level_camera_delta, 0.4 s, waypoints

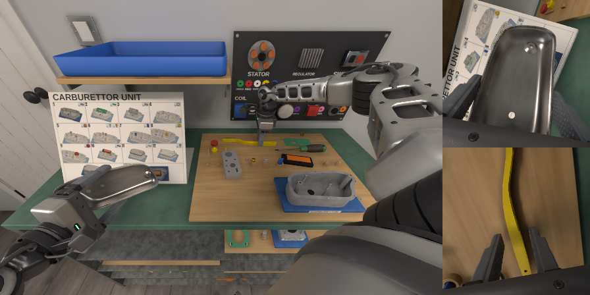R 165 415 542, 0 100 0, 6 0 100, 34. L -258 315 231, 18 20 96, 11 97 -23, 89. Base. Head -33 40. Camera 451, 0 64 77, 100 0 0

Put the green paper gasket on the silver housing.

R566469508500502500500 L500500500500500500490
